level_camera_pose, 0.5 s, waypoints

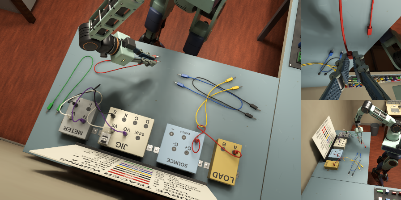R -11 875 435, 67 74 8, -20 8 98, 11. Base. Camera 1772, -1 95 30, 100 1 0
R497719359567574508480508598011 B500500500

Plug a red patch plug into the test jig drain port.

R496704343533594494447524582000
